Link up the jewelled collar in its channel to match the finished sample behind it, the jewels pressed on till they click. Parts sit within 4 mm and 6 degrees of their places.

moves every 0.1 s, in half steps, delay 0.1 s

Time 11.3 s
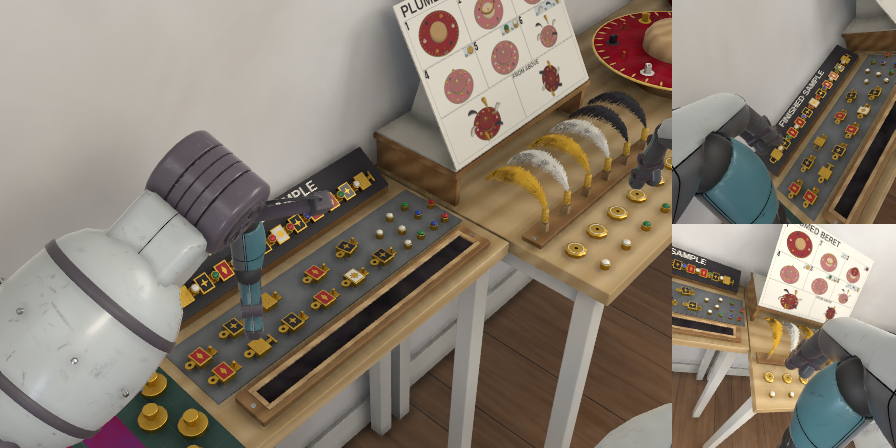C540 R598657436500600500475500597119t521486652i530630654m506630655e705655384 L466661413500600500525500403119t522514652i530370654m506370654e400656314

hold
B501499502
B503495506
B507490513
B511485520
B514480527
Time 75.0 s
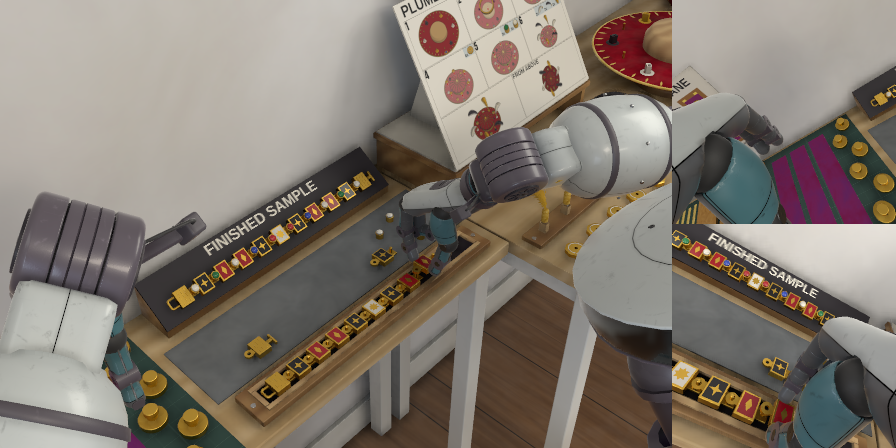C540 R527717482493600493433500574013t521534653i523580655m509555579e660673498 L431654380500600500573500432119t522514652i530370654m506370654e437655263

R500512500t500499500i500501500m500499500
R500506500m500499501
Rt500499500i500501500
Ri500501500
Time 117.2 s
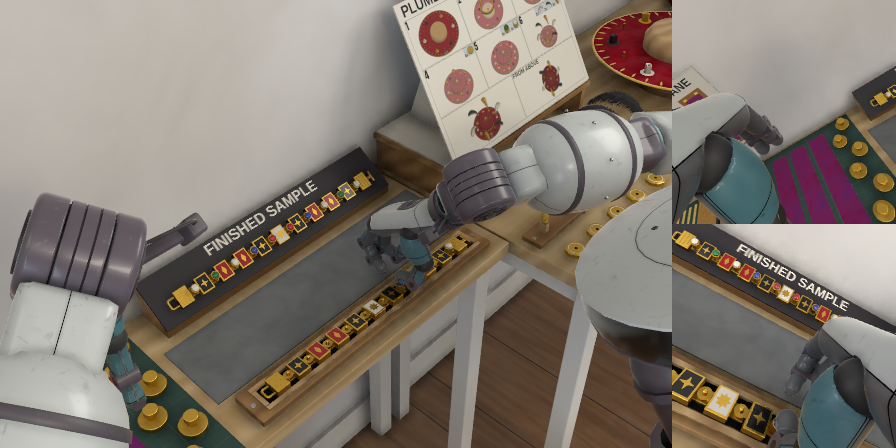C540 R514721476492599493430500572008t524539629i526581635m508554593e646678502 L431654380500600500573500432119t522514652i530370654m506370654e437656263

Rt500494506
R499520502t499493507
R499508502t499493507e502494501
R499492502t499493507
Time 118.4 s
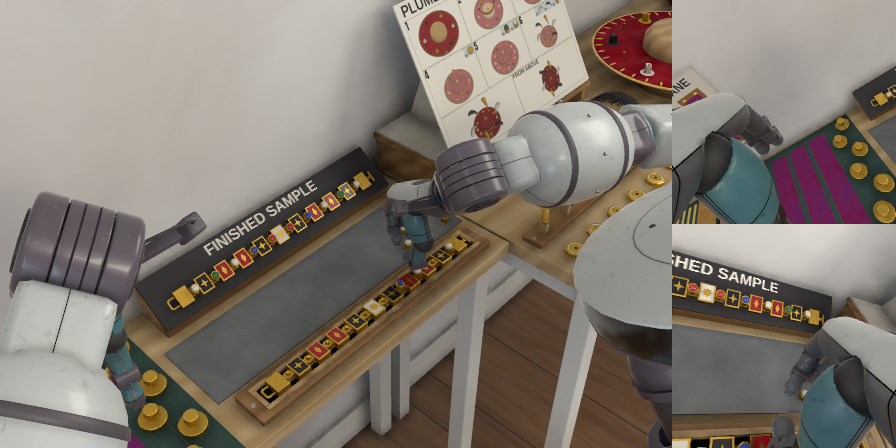C540 R519715485488599497475500597013t524535634i526581635m508554593e641676503 L431654380500600500573500432119t522514652i530370654m506370654e437655263

R525500540501570496500e452478510
R523500539501570496500e451452512
R523500539501568496500e456438511
R521500539501566496500e461432508
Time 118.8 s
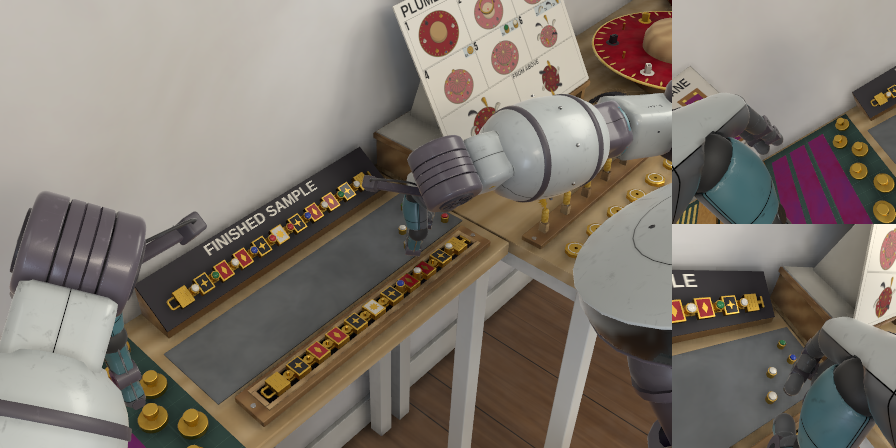C540 R524715493488599501517501599011t524536633i526581635m508554593e633672504 L431654380500600500573500432119t522514652i530370654m506370654e437656263

R521500539499566498500e462416504
R523500539499568498500e465408501
R524500542501570496500e465412499
R522498543501570496500e466426497
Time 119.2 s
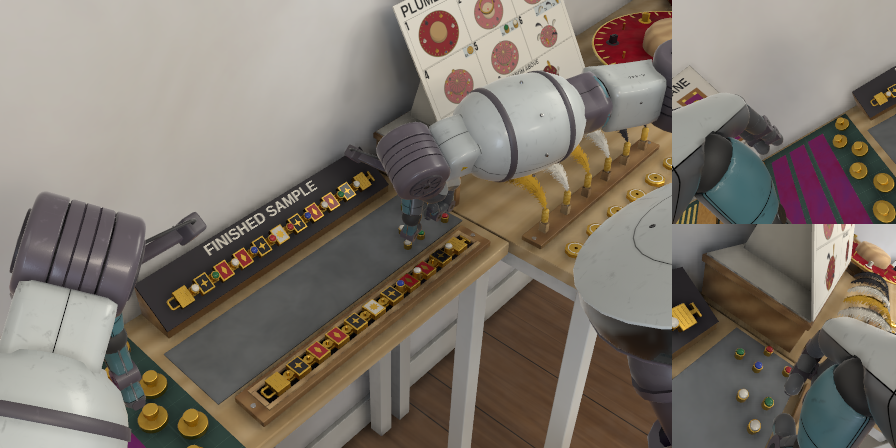C540 R529716502490599506564501576011t524536633i526581635m508554593e626657505 L431654380500600500573500432119t522514652i530370654m506370654e437655263

R522502543499570496500e464446497
R522504543499570498500e472458497 Le501498496
R522518541499566498500e474466495 Le502496494
R519528536499560498500
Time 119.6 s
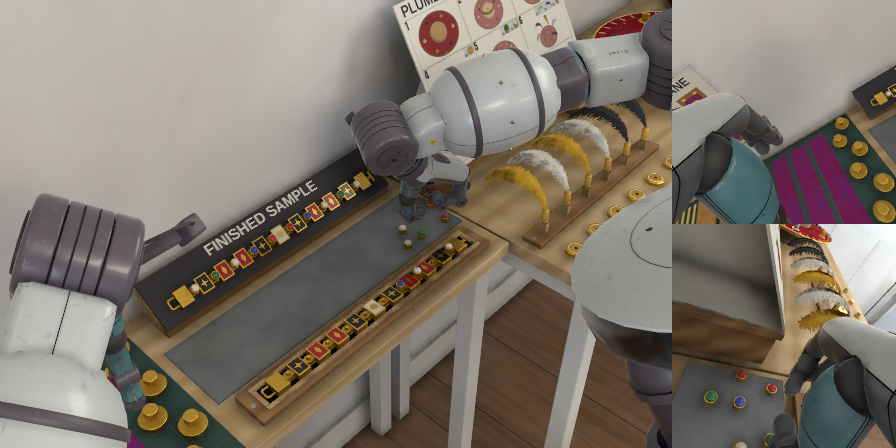C540 R534717511495599510593501537011t524536633i526581635m508554593e620645504 L431654380500600500573500432119t522514652i530370654m506370654e436656263

R516532527499546498500e478480498
R509528519501530498500e483476495 Le501498496
R504514509500514500500e486480496
R504508501
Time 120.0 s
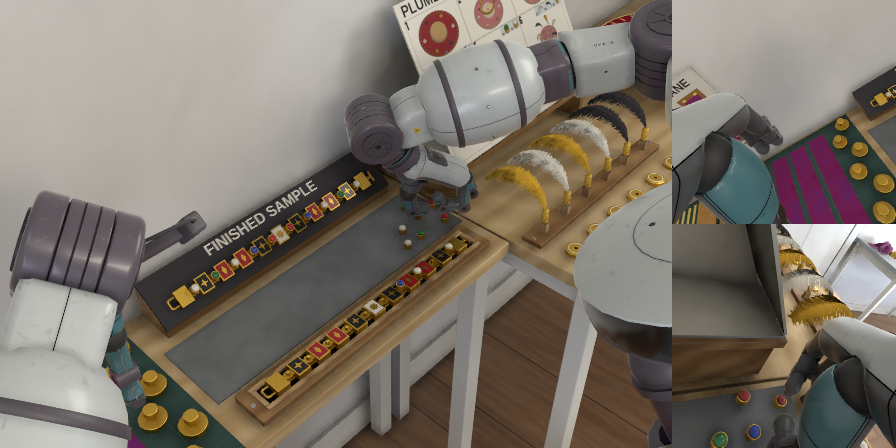C540 R537722517499599511600500508011t524536633i526581635m508554593e616640503 L431654380500600500573500432119t522514652i530370654m506370654e437655262

R500498500500500500500
hold
hold
hold
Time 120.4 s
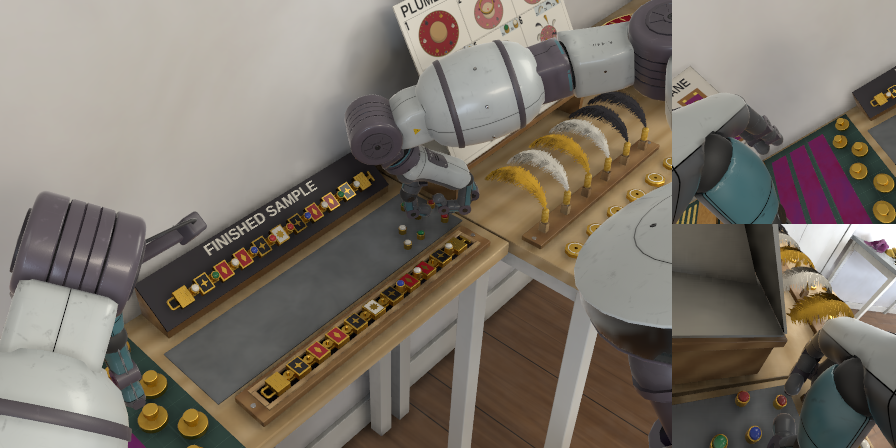C540 R537722517499599510600500508011t524536633i526581635m508554593e615640503 L431654380500600500573500432119t522514652i530370654m506370654e437654262

R502490501500492500500e505486497
R506480502500482500500e512474495
R510466503500466500500e531468494
R514460502500452500500e545472493
R518454503501440502500e560474491
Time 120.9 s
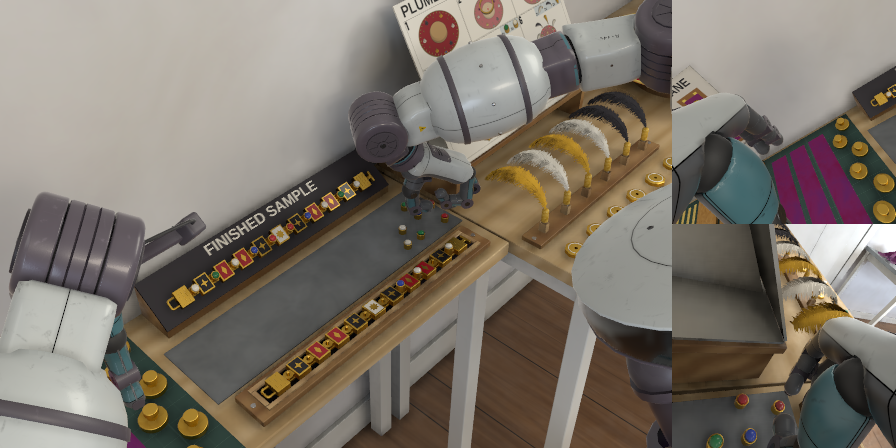C540 R538719517498599510598500520011t524536633i526581635m508554593e618636503 L431654380500600500573500432119t522514652i530370654m506370654e437655263

R518456503501434502500e571480490
R519454505500432500500e580484488
R519458505500432500500e587490486
R519470505499432502500e595510486
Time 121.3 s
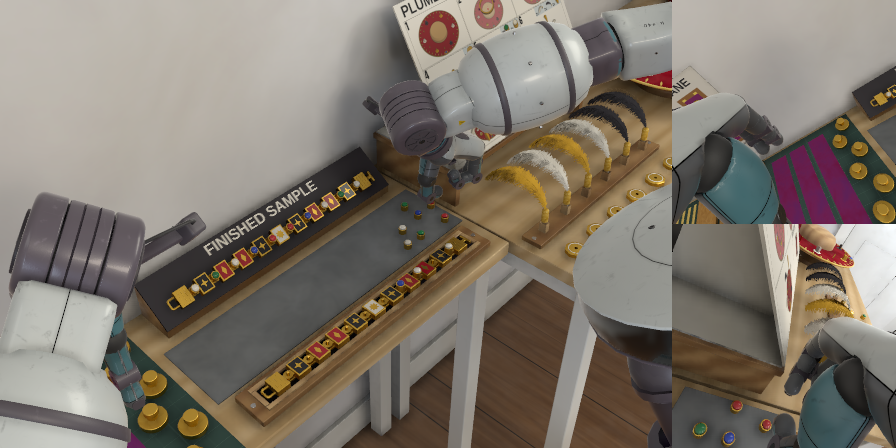C540 R541710518494599508580500561011t524536633i526581635m508554593e632631501 L431654380500600500573500432119t522514652i530370654m506370654e437655262

R517486505501430502500e603542488
R519496505501430502500e605566487
R519502505499432502500e604572482
R519500507499432502500e606564474
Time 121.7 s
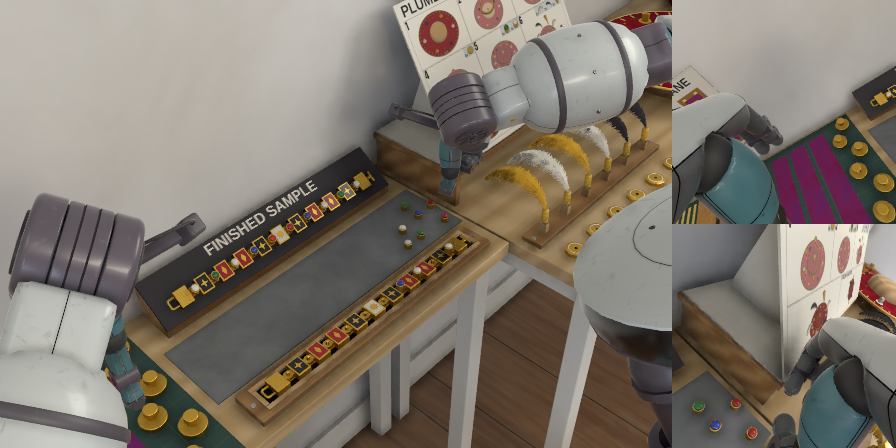C540 R544706518491599504541500591011t524536633i526581635m508554593e651638499 L431654380500600500573500432119t522514652i530370654m506370654e437655262

R519500507499432502500e601562469
R519498507501432504500
R519500507499432504500
R517502507499430504500
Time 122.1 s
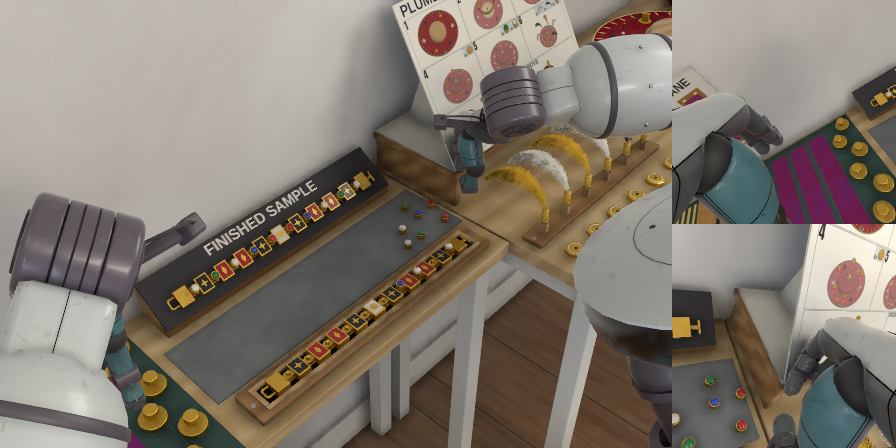C540 R547706519491600500500500600011t524536633i526581635m508554593e670649494 L431654380500600500573500432119t522514652i530370654m506370654e437655262

R515502506499430504500
R515502506499434504500
R513500506497442503500
R509500505497458503500
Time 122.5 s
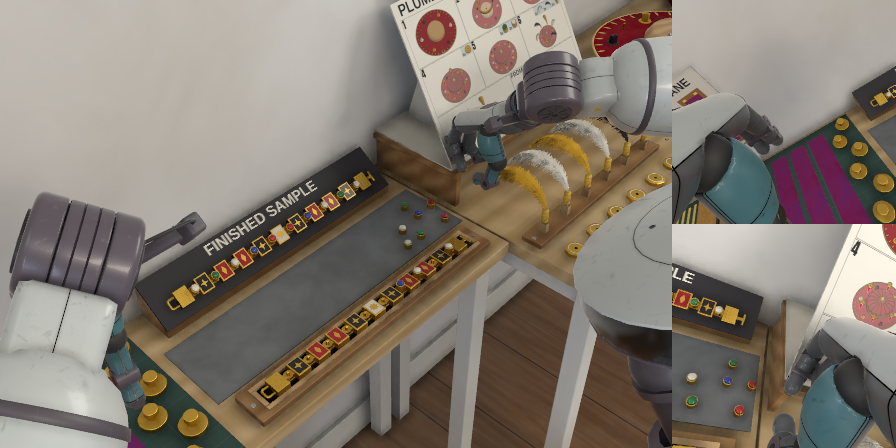C540 R551705520491599495448500586011t524536633i526581635m508554593e685655487 L431654380500600500573500432119t522514652i530370654m506370654e437655262

R505500503498474501500
R502502501498488501500
hold
hold
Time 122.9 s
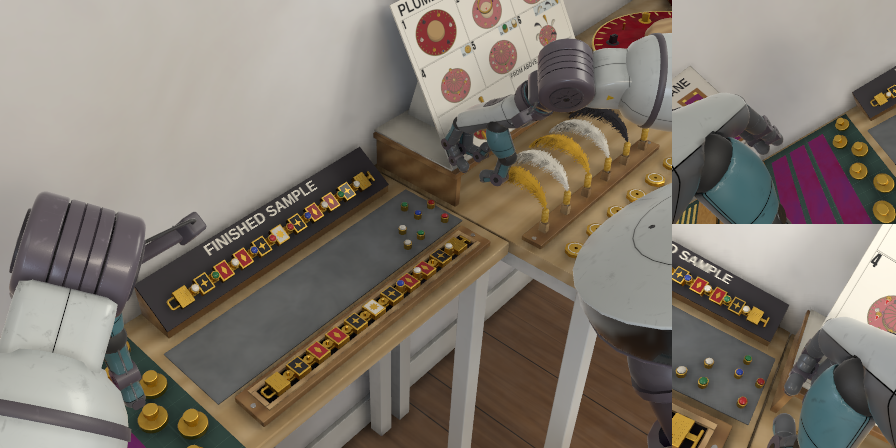C540 R552705520492599493431500572011t524536633i526581635m508554593e688657484 L431654380500600500573500432119t522514652i530370654m506370654e437655262

hold
R498500501500508500500
R496500501500518500500
R492500498500534500500
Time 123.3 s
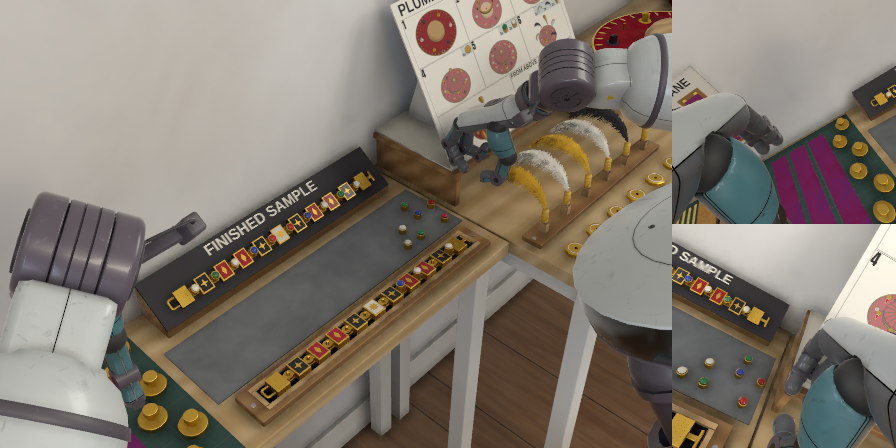C540 R552705521491599492432500574011t524536633i526581635m508554593e688657484 L431654380500600500573500432119t522514652i530370654m506370654e437655262

R489502495500548500500
R485504494500560500500e455476529 Le500498500
R483506495501568498500e438470537
R483508495501570498500e427468541
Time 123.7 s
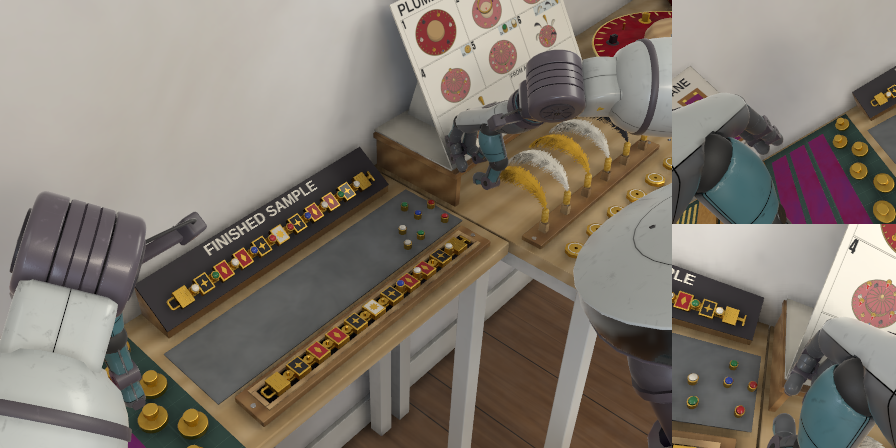C540 R550706520489599495457500591011t524536633i526581635m508554593e683655487 L431654380500600500573500432119t522514652i530370654m506370654e437655262

R483512495501570498500e414472543
R481512495501570498500e406472543
R481514493501570498500e400474542
R481518493499570496500e397474539
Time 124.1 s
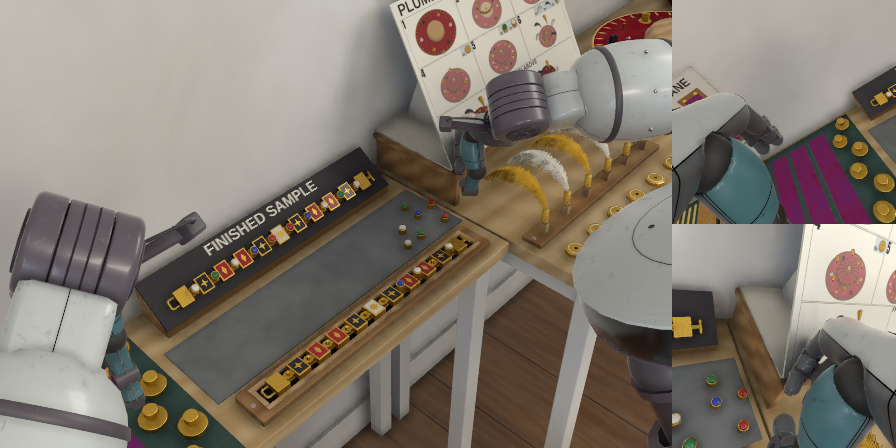C540 R547708519487599500505501600011t524536633i526581635m508554593e668650495 L431654380500600500573500432119t522514652i530370654m506370654e437655263

R481518495499570496500
R481518495499570496500
R481524495499570496500i500500501e396492526
R479528494497570497500e398472518 Le501498498
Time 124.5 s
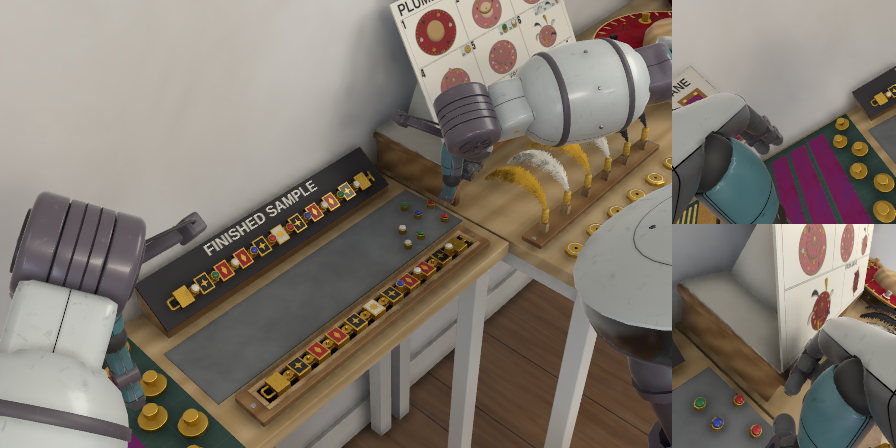C540 R544710518489599505546501589011t524536633i526581634m508554593e648646501 L431654380500600500573500432119t522514652i530370654m506370654e437655263

R479526494497570497500e400452511 Le501496498
R479520494499570496500e406448504
R481520495499568496500e411462501
R483524495499564498500e423490502
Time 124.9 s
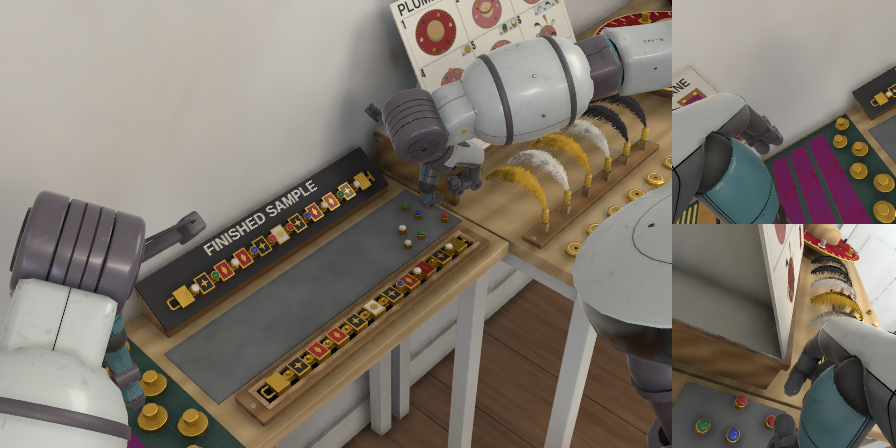C540 R540715518493599509586502551011t524536633i526581635m508554593e629639503 L431654380500600500573500432119t522514652i530370654m506370654e437654262

R484526498499558498500e435496501
R490530497499544498500e451494499 Le500502500
R492526498499528498500e468488498
R497518497
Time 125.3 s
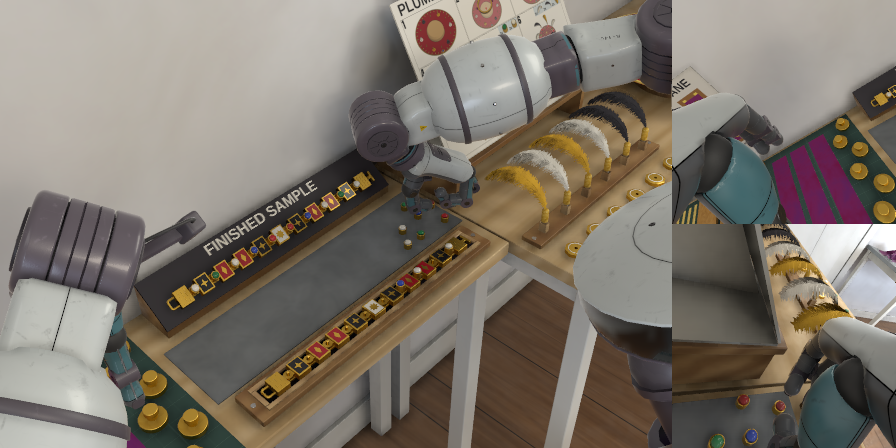C540 R537720517498599511599501516011t524536633i526581635m508554593e616636503 L431654380500600500573500432119t522514652i530370654m506370654e437654262

R498504499500504500500
hold
hold
hold
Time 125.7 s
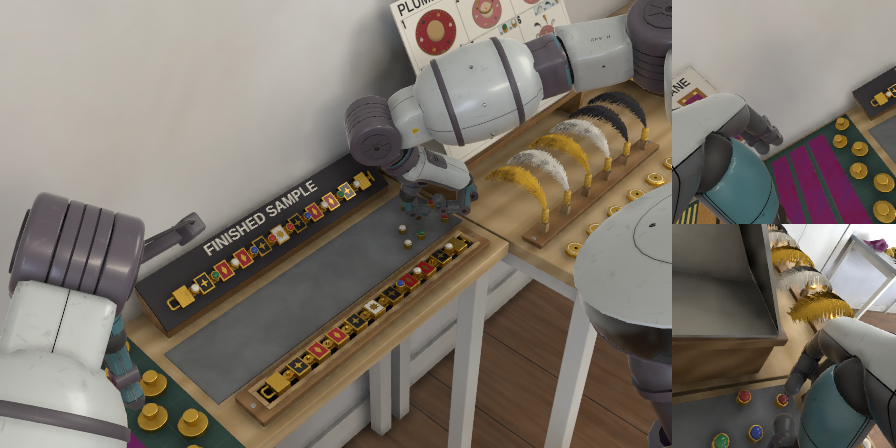C540 R537723517499599511600500507011t524536633i526581635m508554593e614636503 L431654380500600500573500432119t522514652i530370654m506370654e437655262

R500490500500492500500
R504480501500482500500
R510466501499466502500
R514460502499450502500
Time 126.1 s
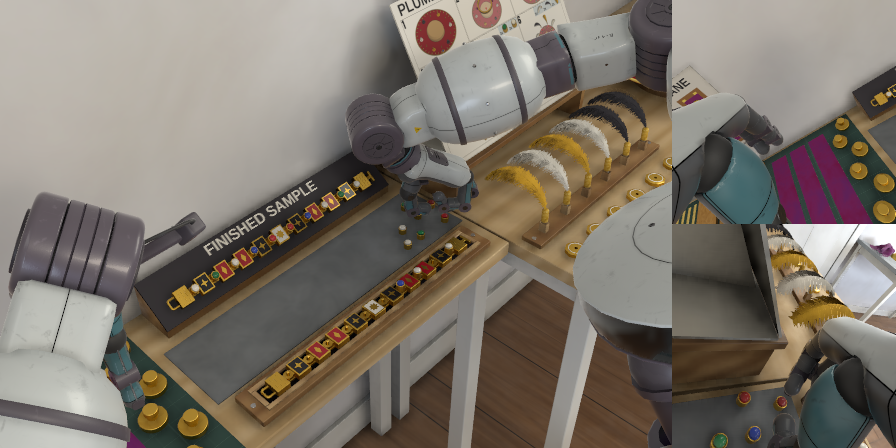C540 R537721517499599511599500513011t524536633i526581635m508554593e615635502 L431654380500600500573500432119t522514652i530370654m506370654e437655262

R518454503500440500500e558472491
R518454503500434500500e569476489
R517454505502432501500e582478487
R519458505501432502500e590506489
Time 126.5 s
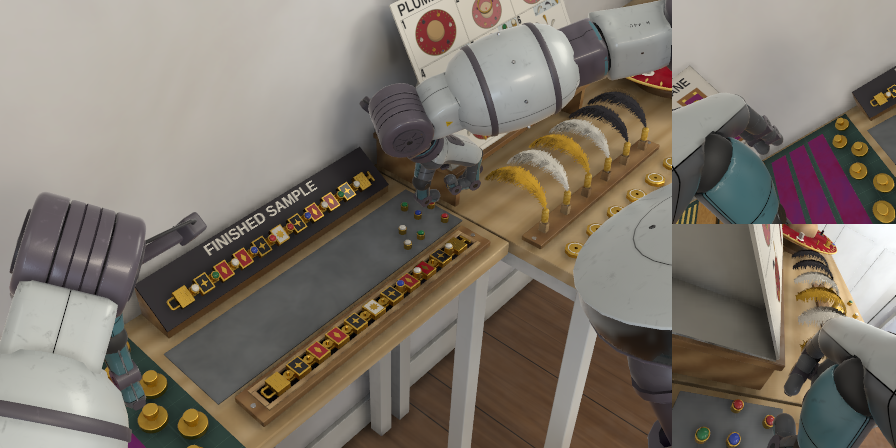C540 R540712517495600508586500550011t524536633i526581635m508554593e627631501 L431654380500600500573500432119t522514652i530370654m506370654e437655263

R519472505501432502500e596530490
R519486505499432502500e604552490
R519496507499430502500e601560486
R519500507501430502500e607572481
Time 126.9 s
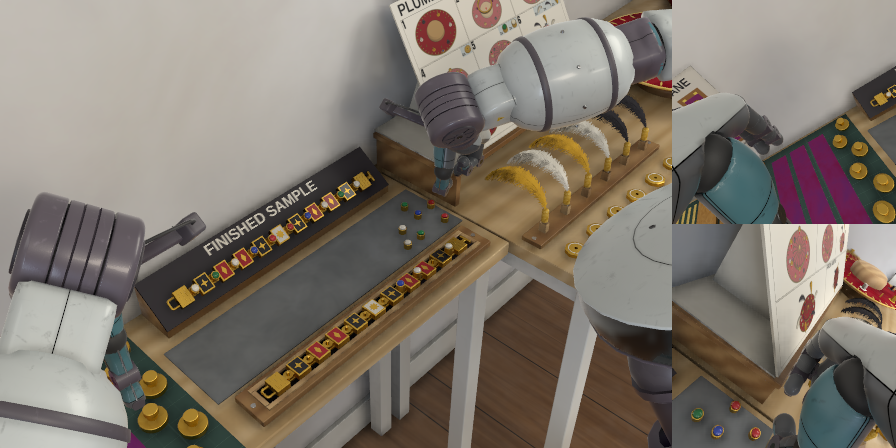C540 R543706518491599505553501585011t524536633i526581635m508554593e646635500 L431654380500600500573500432119t522514652i530370654m506370654e437655263

R519500507501432502500e606566474
R519500505501432502500e599562469
R519500505499432502500
R519500507499430504500
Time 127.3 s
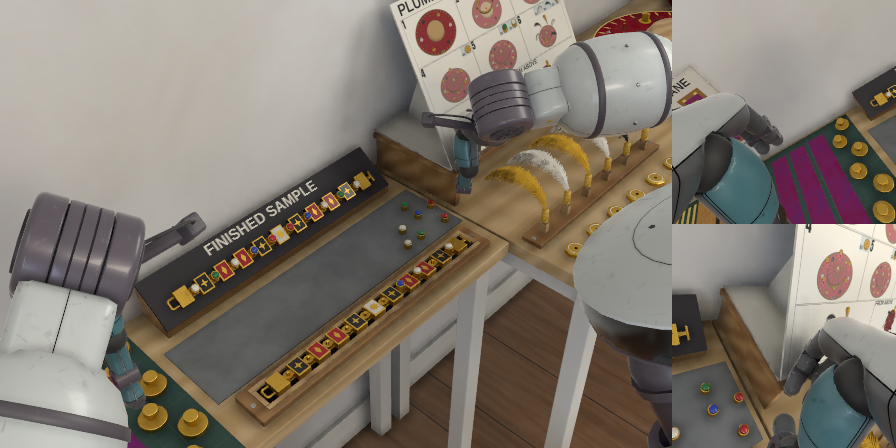C540 R546706519490600501513500599011t524536633i526581635m508554593e666647496 L431654380500600500573500432119t522514652i530370654m506370654e437655263

R517500507499430504500
R517500507499432504500
R515502506497436503500
R513502506497442503500
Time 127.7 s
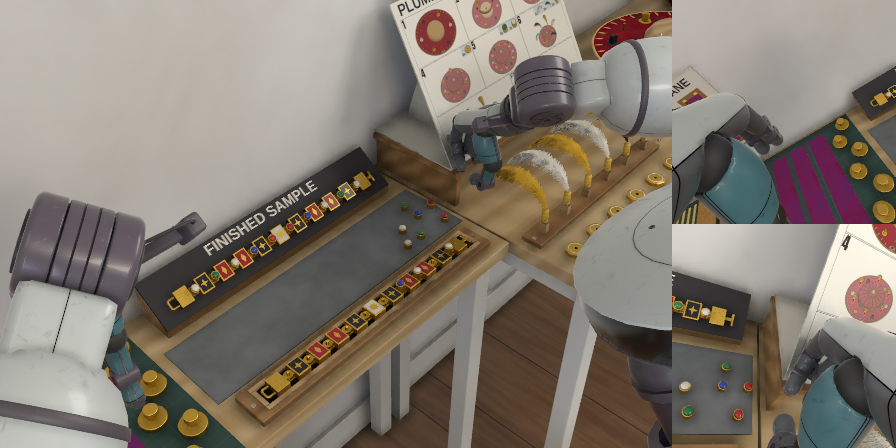C540 R550705520491600496459500591011t524536633i526581635m508554593e682654488 L431654380500600500573500432119t522514652i530370654m506370654e437655263

R507500504499456504500
R505500503499472504500
hold
hold
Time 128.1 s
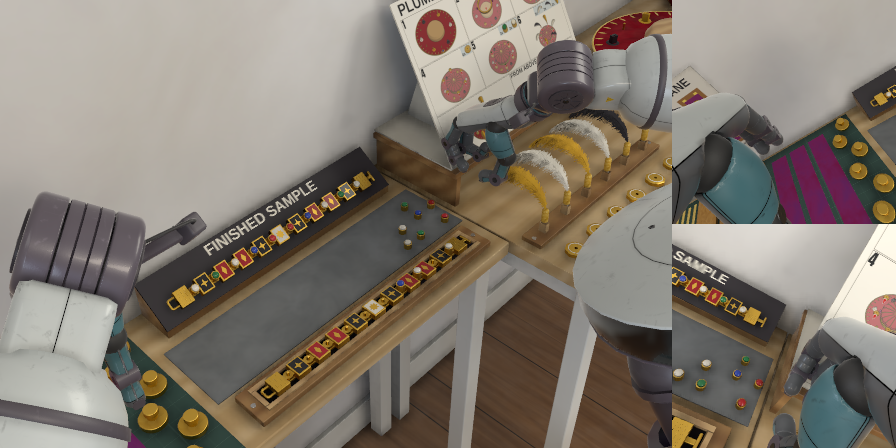C540 R552705521491599493432499573011t524536633i526581635m508554593e688657484 L431654380500600500573500432119t522514652i530370654m506370654e437655263

hold
hold
R498500499498508499500
R496500499500518500500
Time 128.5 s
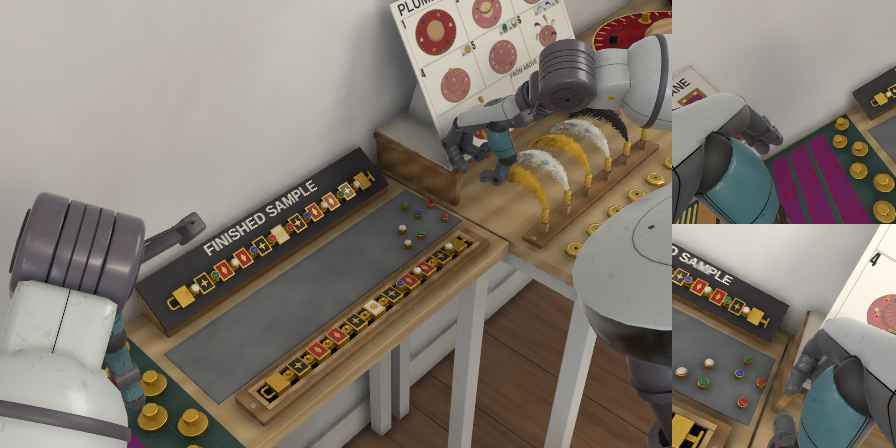C540 R552706521491599493431499573011t524536633i526581635m508554593e689657484 L431654380500600500573500432119t522514652i530370654m506370654e437655263

R492500498500534500500
R488502497500548500500e469484523
R485502496501560498500e452476531
R483504495501568498500e439474535
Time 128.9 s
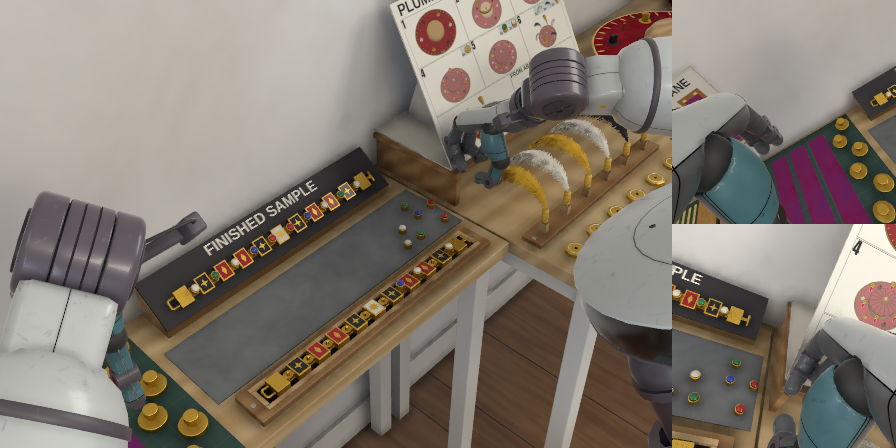C540 R550706520489599494452500588011t524536633i526581635m508554593e685656486 L431654380500600500573500432119t522514652i530370654m506370654e437655263

R481510493501570498500e425474542
R481512495501570498500e414470543
R481512493501570498500e410468542
R483514493501570498500
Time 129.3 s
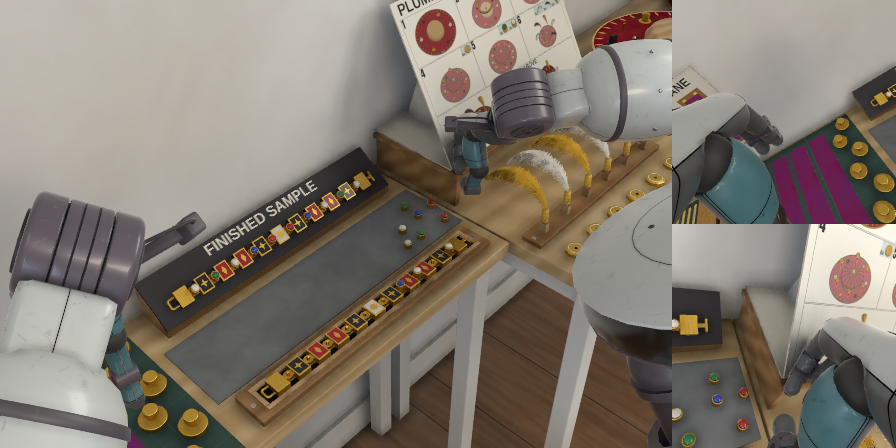C540 R547707520487599499499501600011t524536633i526581635m508554593e672651493 L431654380500600500573500432119t522514652i530370654m506370654e437655263

R483518493499570496500
R481518495499570496500
R479520494499570496500e391484529
R479524494499570496500e396486526
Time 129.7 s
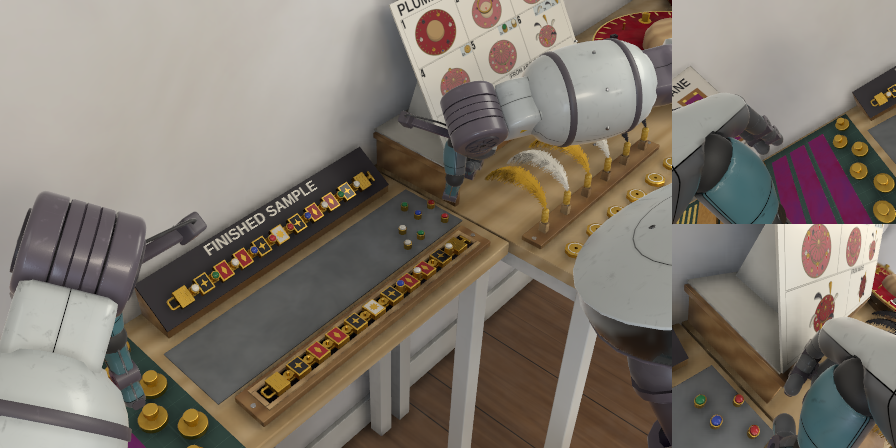C540 R544710519488599505546501589011t524536633i526580635m508554593e653647500 L431654380500600500573500432119t522514652i530370654m506370654e437655263

R479528494497570495500e398470518 Le500500500
R479528494497568497500e402456509
R479522494499568498500e404450503
R481520493499568498500e411464501
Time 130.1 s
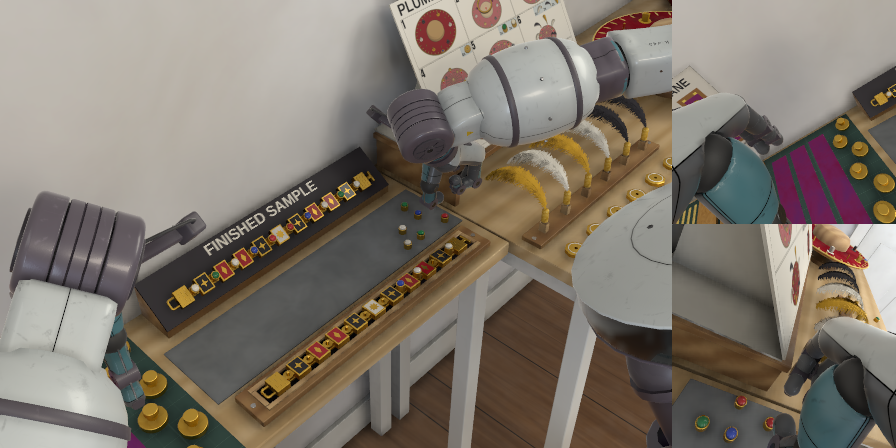C540 R541714518492599508579501561011t524536633i526581635m508554593e634642503 L431654380500600500573500432119t522514652i530370654m506370654e437655263

R483522495499566498500e421474500
R485528496497560497500e430480498
R488528499499544498500e449492499
R492528498499526498500e471504501
